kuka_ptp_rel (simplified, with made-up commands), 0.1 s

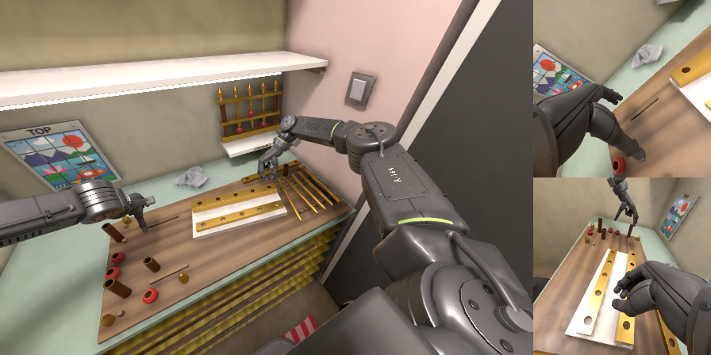R joints 94 42 -114 52 149 -80 -64, 557 -273 152, -40 13 -91, 35 94 -2, 8, tips 13 30 104, 20 50 105, 5 50 105, -8 34 56, -18 33 50. L joints 107 36 -122 102 59 -54 82, 584 140 145, 0 0 -100, -100 0 0, 81, tips 13 11 103, 20 -89 104, 5 -90 105, -8 -34 56, -18 -33 50. Torso joints 735. Base. Camera 129 -39 592, 66 -34 -67, -46 -89 0

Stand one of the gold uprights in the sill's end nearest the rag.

R: PTP_REL {A1 0.15, A2 1.25, A3 0.11, A4 1.48, A5 -0.73, A6 1.01, A7 -1.20}
R: GRIP(27.3)
R: SET_thumb({thumb_x 0.0, thumb_y -1.6, thumb_z 0.1})
R: SET_index({index_x 0.3, index_y 1.5, index_z 0.0})
R: SET_middle({middle_x 0.0, middle_y 1.6, middle_z 0.1})
